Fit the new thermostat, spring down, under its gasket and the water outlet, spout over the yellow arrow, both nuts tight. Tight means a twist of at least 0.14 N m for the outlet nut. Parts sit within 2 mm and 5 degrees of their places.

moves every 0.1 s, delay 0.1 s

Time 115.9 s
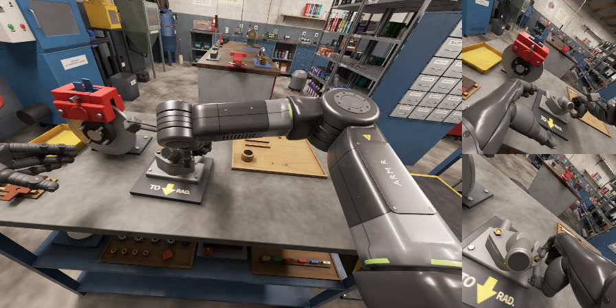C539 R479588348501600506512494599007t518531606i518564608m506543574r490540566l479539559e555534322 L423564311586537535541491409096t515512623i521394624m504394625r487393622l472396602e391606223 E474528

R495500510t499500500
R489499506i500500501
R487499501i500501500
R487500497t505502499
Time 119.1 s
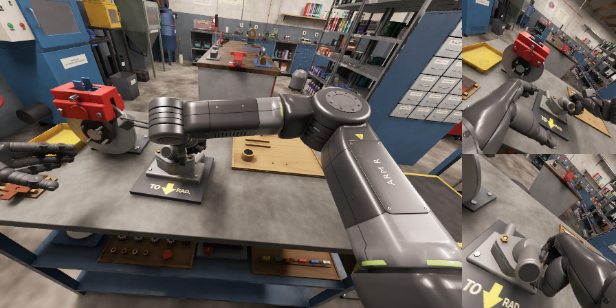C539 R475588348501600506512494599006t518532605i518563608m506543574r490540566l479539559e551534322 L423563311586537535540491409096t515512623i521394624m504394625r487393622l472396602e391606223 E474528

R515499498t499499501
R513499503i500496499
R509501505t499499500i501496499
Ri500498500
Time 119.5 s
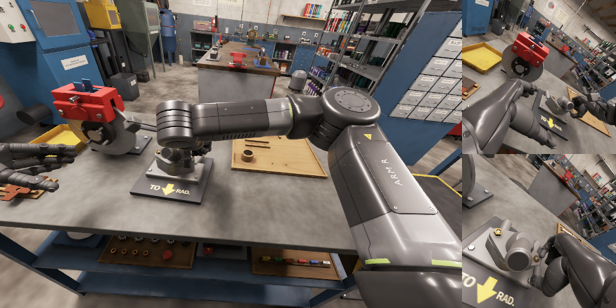C539 R479588348501600506512493599007t518532606i518564608m506543574r490540566l479539559e555534322 L423564311586537535541491409096t515512623i521394624m504394625r487393622l472396602e391606223 E474528

R501499502i500499500
Ri500501500
hold
hold
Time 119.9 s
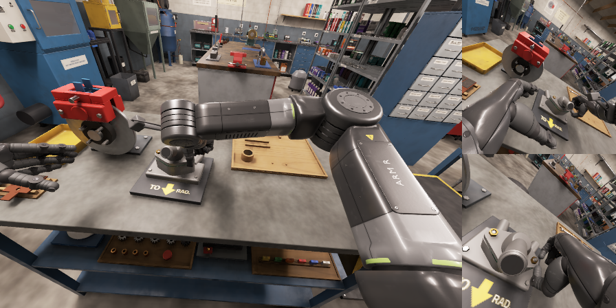C539 R480588349501600506512494599007t518531606i518562608m506543574r490540566l479539559e556534322 L423564311586537535541491409096t515512623i521394624m504394625r487393622l472396602e391606223 E474528

R499499504
R497498508
R492499508
R488498504
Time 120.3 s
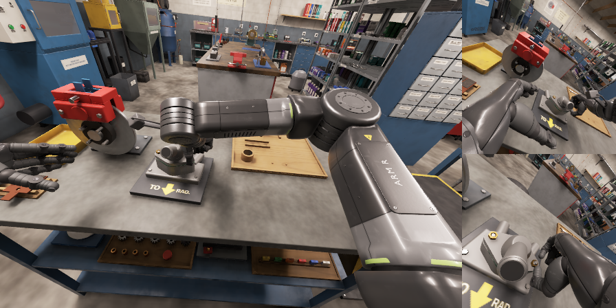C539 R479588351501600506512494599009t516530607i518563608m506543574r490540566l479539559e555534323 L423563311586537535541491409096t515512623i521394624m504394625r487393622l472396602e391606223 E474528

R487499499t502502499
R491499495
R497500491t502503498
R503499488t501501499
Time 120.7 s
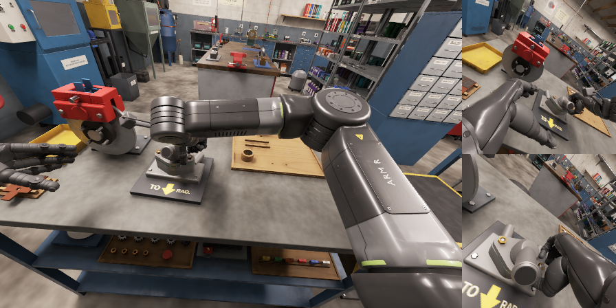C539 R475588350501600506512494599007t517531607i518563608m506543574r490540566l479539559e551534322 L423564311586537535541491409096t515512623i521394624m504394625r487393622l472396602e391606223 E474528

R510498490
R514498495t500499500
R514499501i500497499e510497499
R510500505i500496499
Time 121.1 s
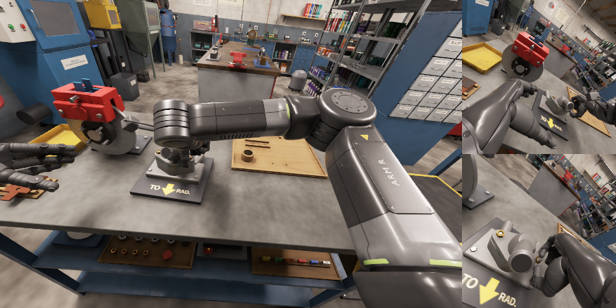C539 R478587347501600507513493599008t518531606i518565608m506543574r490540566l479539559e554534322 L423564311586537535541491409096t515512623i521394624m504394625r487393622l472396602e391606223 E474528

R505499510
R499500511i500499500
R492499508
R487499504t500501500
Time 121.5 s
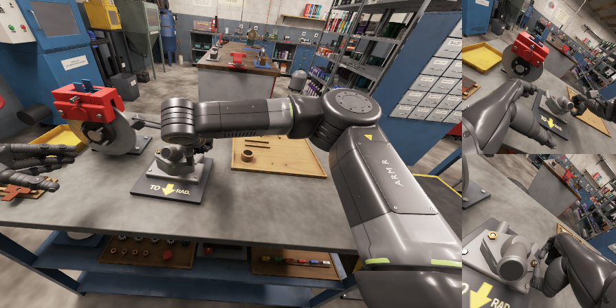C539 R479588351501600506512494599008t517530607i518562608m506543574r490540566l479539559e555534322 L423564311586537535541491409096t515512623i521394624m504394625r487393622l472396602e391606223 E474528

R487499499
R491499495t502503499
R497499491
R503499488
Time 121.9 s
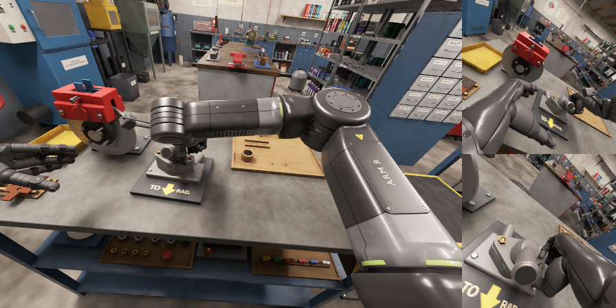C539 R475588350501600506512494599007t518531606i518562608m506543574r490540566l479539559e551534322 L423564311586537535541491409096t515512623i521394624m504394625r487393622l472396602e391606223 E474528

R510498490
R515498495t500499500
R514499500
R511500504
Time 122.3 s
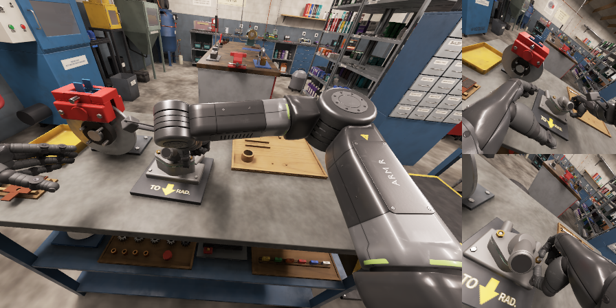C539 R478587347501600507513493599007t518532606i518565608m506543574r490540566l479539559e554534322 L423564311586537535541491409096t515512623i521394624m504394625r487393622l472396602e391606223 E474528

R506500505
hold
hold
hold
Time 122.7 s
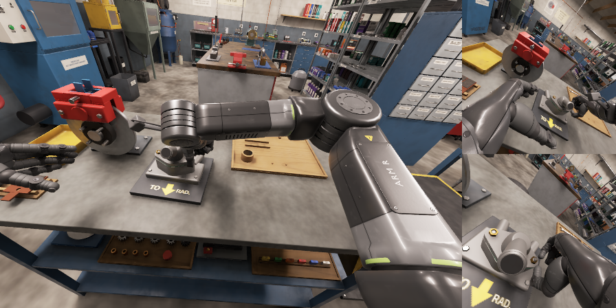C539 R480588349501600506512494599007t518531606i518562608m506543574r490540566l479539559e556535322 L423564311586537535541491409096t515512623i521394624m504394625r487393622l472396602e391606223 E474528

R495497501500495500500t500499500i500502500
R491496503500489500500
R492497502500485500500e506500500
R497499501500484500500e512498499
R501500500500484500500
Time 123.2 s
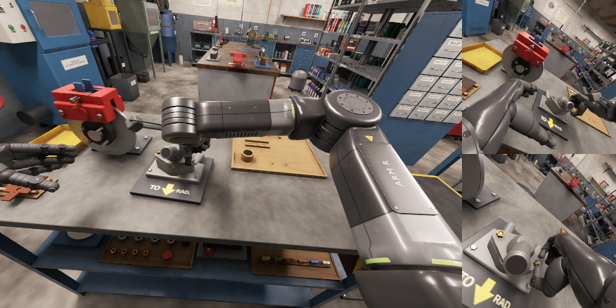C539 R477587350500600506501494600008t518530606i518564608m506543574r490540566l479539559e557535322 L423564311586537535541491409096t515512623i521394624m504394625r487393622l472396602e391606223 E474528

R501500500500485500500
R501500499500491500500
R501500499
hold
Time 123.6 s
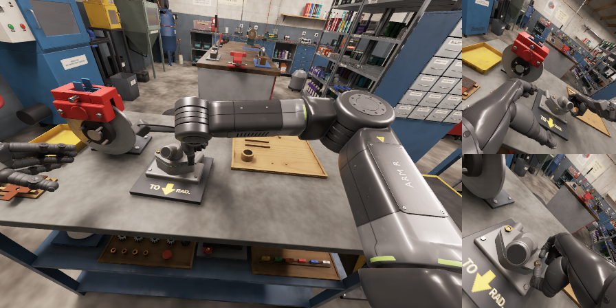C539 R477587350500600506482494598009t518530606i518564608m506543574r490540566l479539559e562535322 L423563311586537535541491409096t515512623i521394624m504394625r487393622l472396602e391606223 E474528

hold
hold
R500499499500499501500t500505500i500495500
hold
Ri501495500
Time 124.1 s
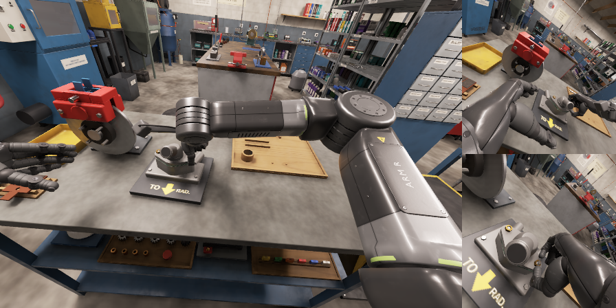C539 R477587350499600506481494598006t518532606i518562608m506543574r490540566l479539559e563535322 L423563311586537535541491409096t515512623i521394624m504394625r487393622l472396602e391606223 E474528

Rt500498500i501495500
Ri501495500
R501499500500501500500i500495500
Rt500504498i500497498
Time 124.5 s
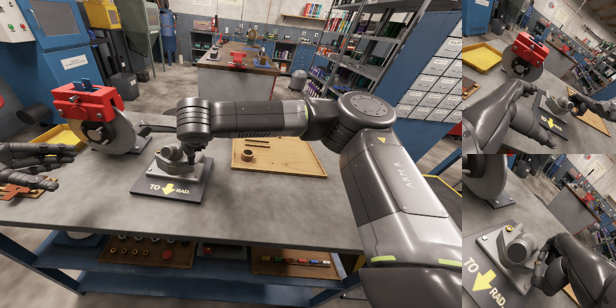C539 R477587350499600506481494598004t518531607i519557608m506543574r490540566l479539559e563535322 L423563311586537535541491409096t515512623i521394624m504394625r487393622l472396602e391606223 E474528

R501499499500501500500m500500498r500500498l500500499
Rt500505498i501497497l500500498
R501499499500501500500i501495497m500500498r500500498
Rt500505498i501494497m500500498r500501498l500500498
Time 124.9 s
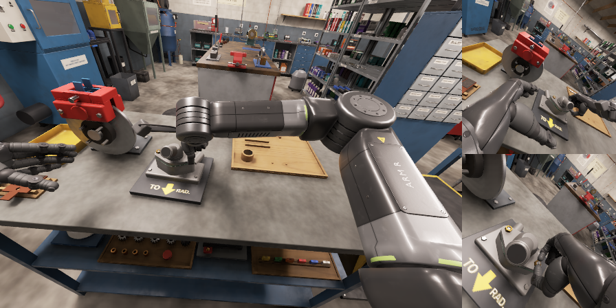C539 R477587350499600506482494598002t518533606i519557608m507543573r490540565l479539559e562535322 L423563311586537535541491409096t515512623i521394624m504394625r487393622l472396602e391606223 E474528

R500499500500502500500i501493497m500500498
Rt500506497
hold
R501500500500501500500t501507496i502492495m500500499r499500499l500500499
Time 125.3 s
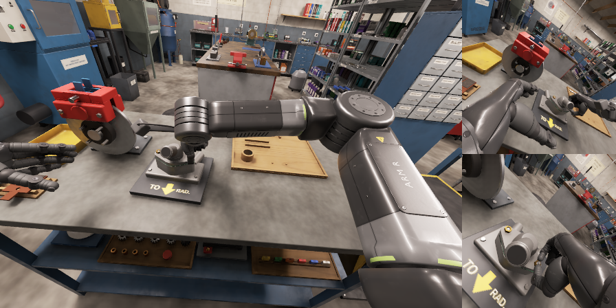C539 R477587350499600506484494599002t517533607i518557608m507544570r490541563l479539557e562535322 L423563311586537535541491409096t515512623i521394624m504394625r487393622l472396602e391606223 E474528

R501500500500502500500
R501500500500502500500t501509495i502491494m500500498r500500498l500501499
R500500500500502500500
R500500500500502500500t501510494i501490494
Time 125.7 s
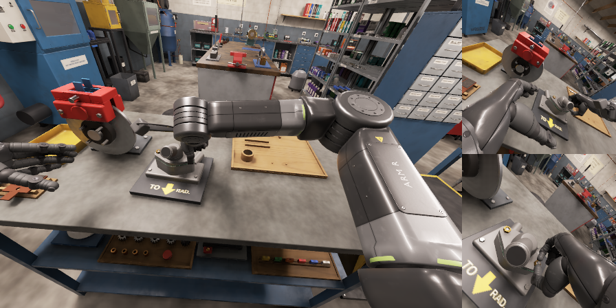C539 R477587350499600506486494599002t518533607i519557608m507544569r490541562l478540556e561535322 L423563311586537535541491409096t515512623i521394624m504394625r487393622l472396602e391606223 E474528

R500500500500503500500
Rt502511494i502489494m500500499l501500499
R501500500500502500500t502512493i503488493r500501499
R501500499500502500500
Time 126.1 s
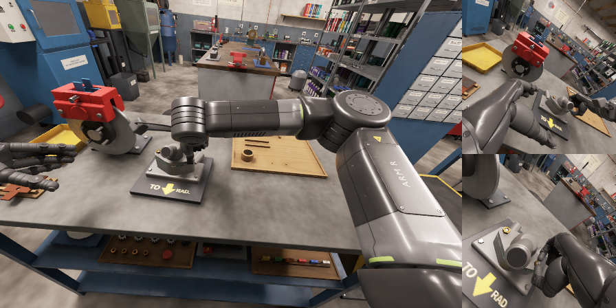C539 R477587350499600506489494599002t517533607i519557608m507544568r490541561l478540555e560535322 L423563311586537535541491409096t515512623i521394624m504394625r487393622l472396602e391606223 E474528

R500500499500503500500
R500500499500503500500t502514492i503486491m500501499r499500499l500500499
R500500499500503500500
hold
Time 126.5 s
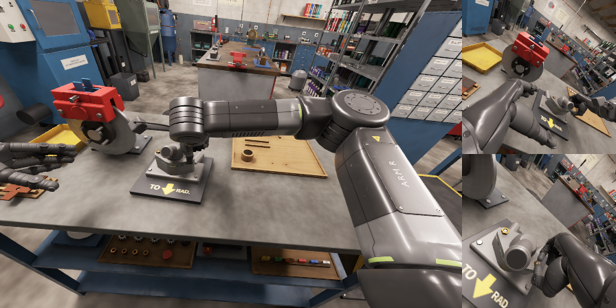C539 R477587350499600506492494600002t517533607i518557608m507544567r490542560l479540554e559535322 L423563311586537535541491409096t515512623i521394624m504394625r487393622l472396602e391606223 E474528

Rt502516491i503485490m500500499
hold
Rt502517490i503484490r500501499l500501499
hold
R501500499501502500500t503518489i504483489m500500499r500501499
R501501499501506500500
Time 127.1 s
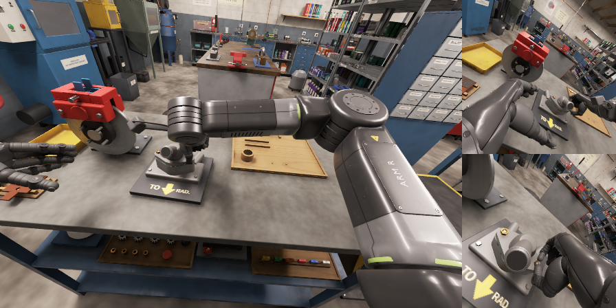C539 R477587350499600506494494600002t517533607i519557608m507544566r490542558l478541553e559534322 L423563311586537535541491409096t515512623i521394624m504394625r487393622l472396602e391606223 E474528

R501501499501510499500t503519488i504482487r500500499
R501501499500511499500
R501501499500511500500t503520487i504481486m500500499l501500499
R501501499500511500500
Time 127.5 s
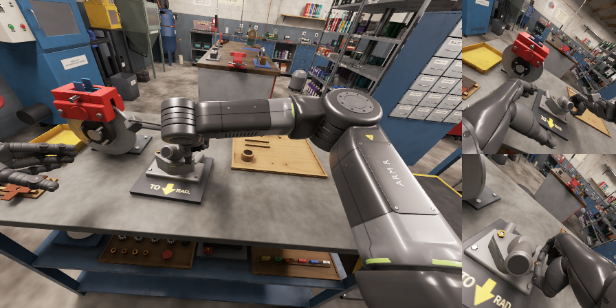C539 R477587350501600507505493600002t517533607i519557608m507544565r490542558l478541553e556534322 L423563311586537535541491409096t515512623i521394624m504394625r487393622l472396602e391606223 E474528

R501501499500511500500t504521486i504480485r500501499l500500499
R501501499500511500500
R501501499500511500500t504522485i504479484m500501499r500501499e488498499
R501501499500511500500
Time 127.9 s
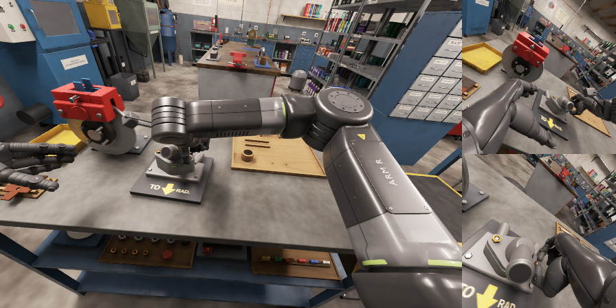C539 R477587350501600507519493598002t516534607i519557608m507544564r490543557l478541552e552534322 L423563311586537535541491409096t515512623i521394624m504394625r487393622l472396602e391606223 E474528

R501501499500511500500
R501501499499511500500
R501501500499512500500
R501501499500512500500e488497498
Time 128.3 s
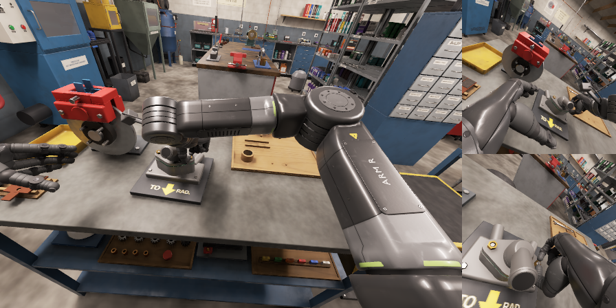C539 R477587350502600507533493594002t516534607i519557609m507545563r490543557l478541552e547534322 L423564311586537535541491409096t515512623i521394624m504394625r487393622l472396602e391606223 E474528

R501501499500511500500e487491496
R501501499500511500500e486489495
R501501499500511500500e487487494
R501501499500511500500e487486493
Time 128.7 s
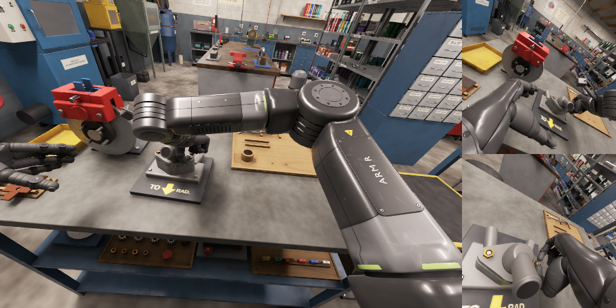C539 R478587350503600506547493588002t516534607i519557609m507545563r490543557l478541552e543531321 L423563311586537535541491409096t515512623i521394624m504394625r487393622l472396602e391606223 E474528

R501501500500509500500
hold
hold
R501501500t506522485r500500499l500501499
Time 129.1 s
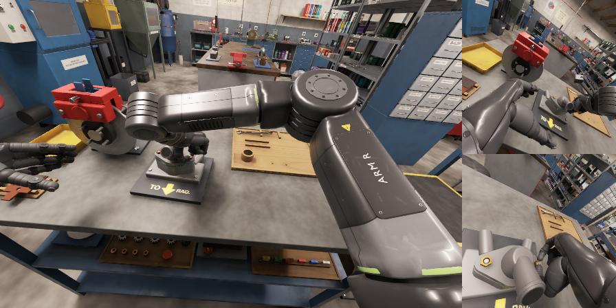C539 R478587350504600506556493582002t516534607i519557609m507545563r490543557l478541552e539527319 L423564311586537535541491409096t515512623i521394624m504394625r487393622l472396602e391606223 E474528

hold
R501499500
hold
hold
hold
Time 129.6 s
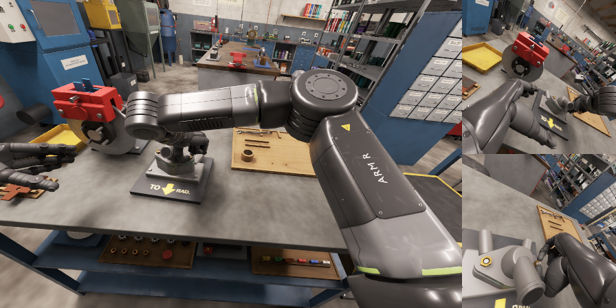C539 R478587349504600506556493582002t516534607i519557609m507545563r490543556l478542551e539527319 L423564311586537535541491409096t515512623i521394624m504394625r487393622l472396602e391606223 E474528

R501499499500500500500
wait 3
Rt506522486i504480486
Rt503511494i502489494
Rt500499500i500499500
Ri499501500
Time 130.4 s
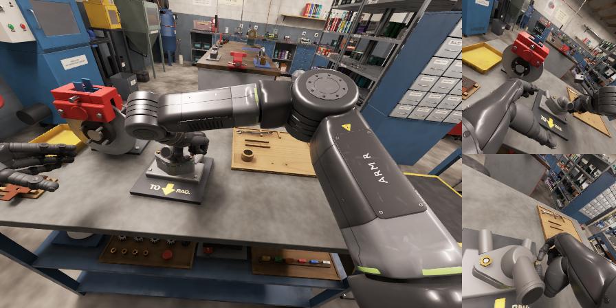C539 R478587349504600506556493583002t517534607i520557609m507545563r490543556l478542551e539527319 L423563311586537535541491409096t515512623i521394624m504394625r487393622l472396602e391606223 E474528

Rt499498500i498502500
Rt499497500i499503500
Rt500496500i500504500
Ri499506499m500499504r500499502l500499501
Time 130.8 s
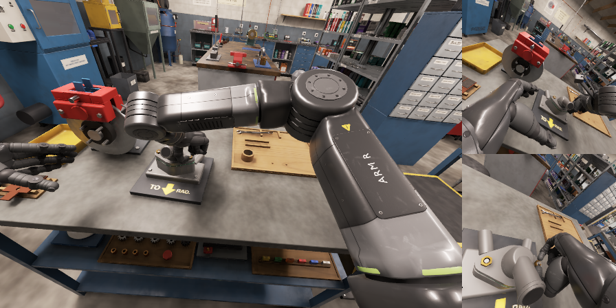C539 R478587349504600506556493582006t516531607i519559609m507545563r490543556l478542551e539527319 L423564311586537535541491409096t515512623i521394624m504394625r487393622l472396602e391606223 E474528

Rt501499500m500498507r500498506l501497503
Rt501500500m500498508r500498504l501498506
R501499500m500500506r500497504l501499504
Rm499500504r500498504l500500502
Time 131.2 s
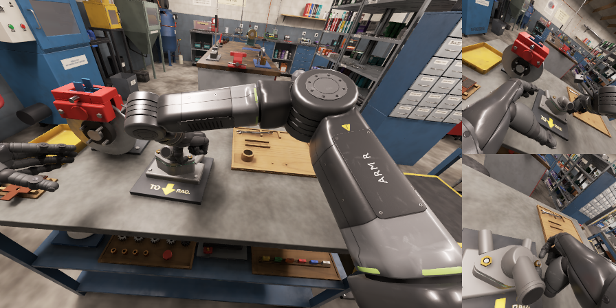C539 R478587349504600506556493582009t517529607i518564608m507543571r490541560l478540555e539527319 L423563311586537535541491409096t515512623i521394624m504394625r487393622l472396602e391606223 E474528

Rl500500502
hold
Rm500500501r500501502
Rl500500502
R501499499500499500500
R502500499499493500500l501500501
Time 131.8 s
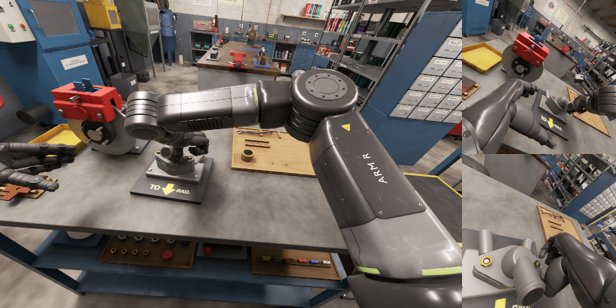C539 R478587349504600506556493582010t517529607i518565608m506543574r490540565l478540558e539527319 L423563311586537535541491409096t515512623i521394624m504394625r487393622l472396602e391606223 E474528

R502500499499486500500r500500501
R502500500500482501500l501499501
R501499500500481501500
R501499500500481500500
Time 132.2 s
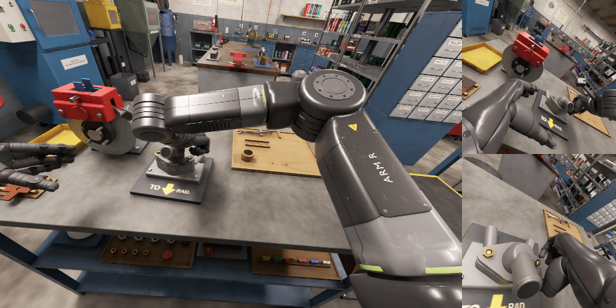C539 R478588349503600506543494590010t517529607i518565608m506543574r490540566l479540559e544527319 L423563311586537535541491409096t515512623i521394624m504394625r487393622l472396602e391606223 E474528

R501499500500481500500
R501499500500481500500e519500502
R501499500500481501500
R501498500500481500500
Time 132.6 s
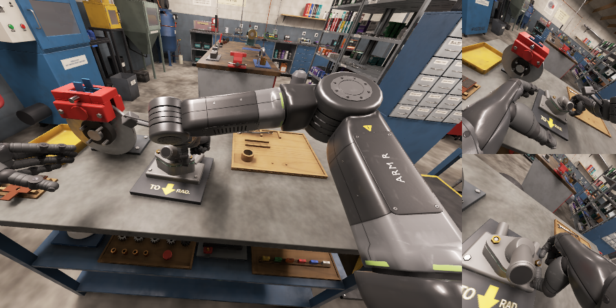C539 R478588350501600506518494598010t517529607i518565608m506543574r490540566l479539560e551527320 L423564311586537535541491409096t515512623i521394624m504394625r487393622l472396602e391606223 E474528

R501499500500481500500
R501499500500481500500e519502499
R501499500500481501500
R501498500500481501500
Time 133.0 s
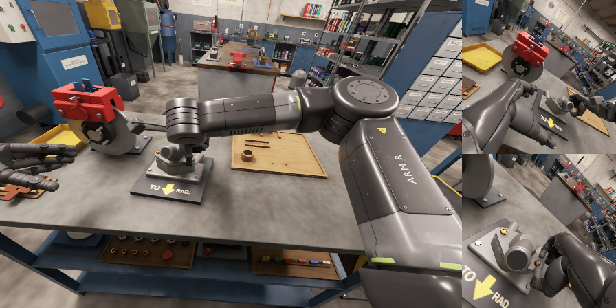C539 R477588350500600506492494600010t517529607i518565608m506543574r490540566l479539560e558528320 L423564311586537535541491409096t515512623i521394624m504394625r487393622l472396602e391606223 E474528

R501499500500481501500
R501500500500481500500
R501500500500481500500
R500499499500482500500e515505499
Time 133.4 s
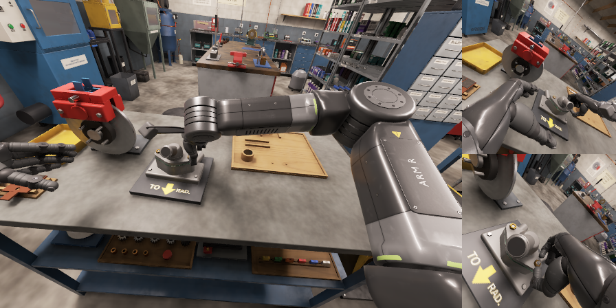C539 R477587350498600506466494594010t517529607i518565608m506543574r490540566l479539560e566530320 L423563311586537535541491409096t515512623i521394624m504394625r487393622l472396602e391606223 E474528

R500500499500483501500
R500500499500489501500
R501500500
hold
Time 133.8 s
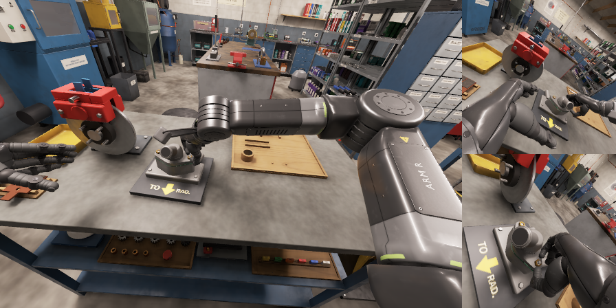C539 R477588350497600505447494584010t517529607i518565608m506543574r490540566l479539560e571532320 L423563311586537535541491409096t515512623i521394624m504394625r487393622l472396602e391606223 E474528

hold
Rt501501500i500499500
R501498499500500499500t501505500i501495500
R500498498
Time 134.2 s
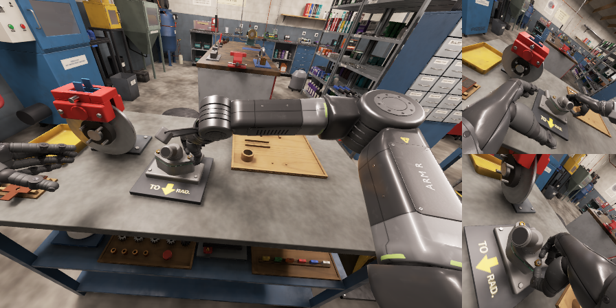C539 R477588350496600505446494584009t517530607i518564608m506543574r490540566l479539560e571533319 L423563311586537535541491409096t515512623i521394624m504394625r487393622l472396602e391606223 E474528

Ri500495500
Rt500498500i500495500
Ri500495500
Rt500498499i500499499
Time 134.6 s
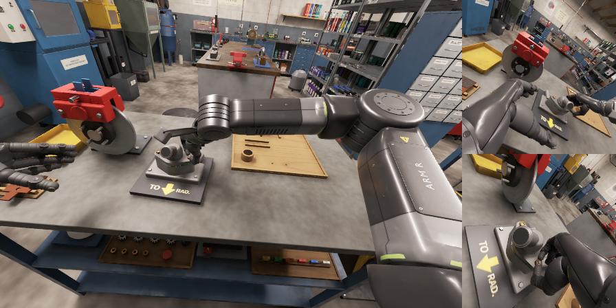C539 R477588350497600505446494584004t518532607i518558609m506543574r490540566l479539560e571532319 L423563311586537535541491409096t515512623i521394624m504394625r487393622l472396602e391606223 E474528

R501499499t501508496i502492495m500500499r500501498l500500499
R501499499500501500500t502517491i504485489m500500497r500500497l500500497
Rt502521488i504480486r500500497l501500497
R501498499500501500500m500500497r500500497
Rt503522487i505478485m500500497r500500497l501501497
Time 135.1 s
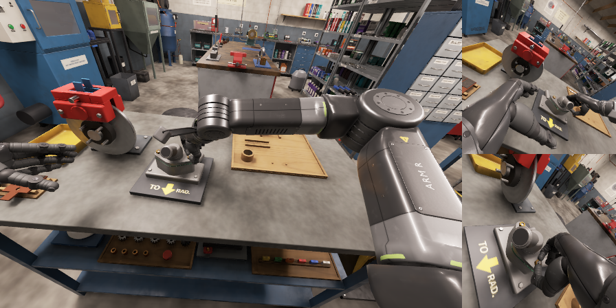C539 R477588350497600505447494585001t518534606i519558608m506543571r490540563l479539557e571532320 L423563311586537535541491409096t515512623i521394624m504394625r487393622l472396602e391606223 E474528

R501499499500501500500i505478484m500500497r500500497
Rm500500497r500500497l500500498
R501500499500501500500m500500497r500500497l500500498
R501500499500501500500
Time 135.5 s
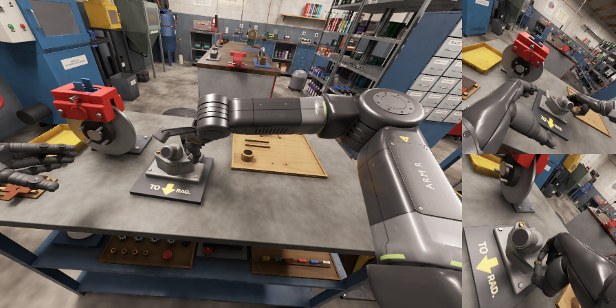C539 R477587350498600505448495585001t518534607i518557609m506543568r490540560l479540554e571532319 L423563311586537535541491409096t515512623i521394624m504394625r487393622l472396602e391606223 E474528

R501500499500502500500t503521486m500500497r500501498l500501498
hold
R501500499500502500500
Rm500501498r499501499l500501499
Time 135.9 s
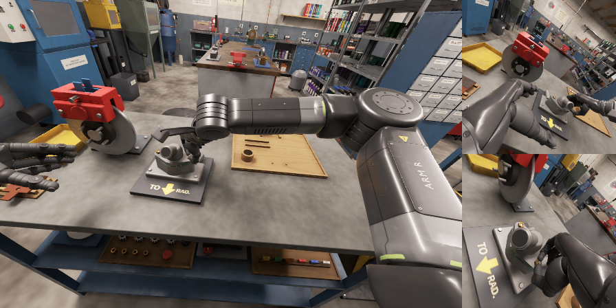C539 R477587350498600505450495586001t517534607i518557609m506543564r491541558l479540552e570532320 L423563311586537535541491409096t515512623i521394624m504394625r487393622l472396602e391606223 E474528

R501500499500502500500
hold
R501500499500502500500m500501500r500501499l500501499
R501500499500502500500
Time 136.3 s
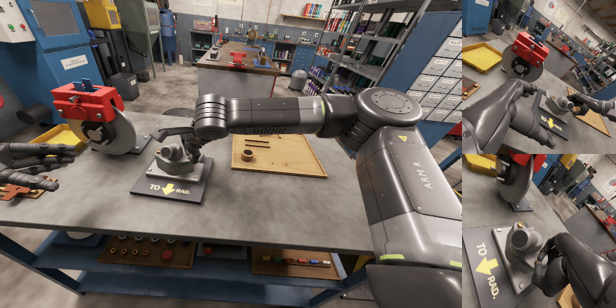C539 R477587350498600505452495587002t517534607i518557609m506544563r490542557l478542551e570532320 L423564311586537535541491409096t515512623i521394624m504394625r487393622l472396602e391606223 E474528

R501500499500502500500
R501500499500502500500
R501500499501502500500
hold
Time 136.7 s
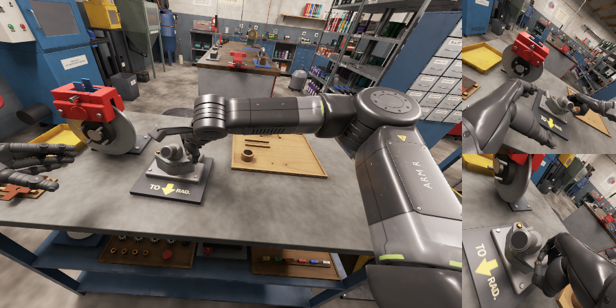C539 R477587350498600505454495588002t517534607i518557609m506545563r490542556l478542551e569532320 L423563311586537535541491409096t515512623i521394624m504394625r487393622l472396602e391606223 E474528

R501500499500501500500
hold
hold
R502500499501504500500e496495500
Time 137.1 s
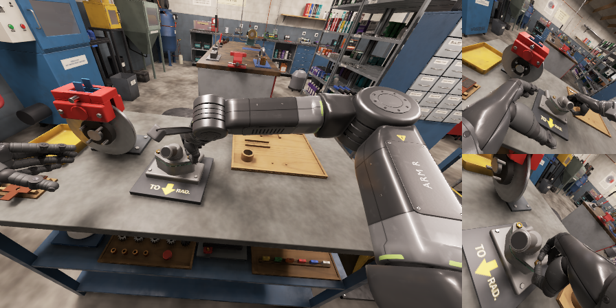C539 R477587350498600505455495589002t517534607i518557609m506545563r490542556l478542551e569532320 L423563311586537535541491409096t515512623i521394624m504394625r487393622l472396602e391606223 E474528

R502500499501508500500
R502500499501511500500
R502500499500512500500
R502500499500512500500
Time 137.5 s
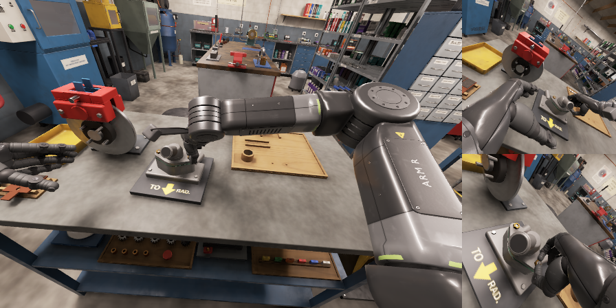C539 R477587350498600506464494593002t517534606i518558609m506545563r490542556l478542551e567530320 L423563311586537535541491409096t515512623i521394624m504394625r487393622l472396602e391606223 E474528

R502500499500512500500
R502500499500508500500
hold
hold
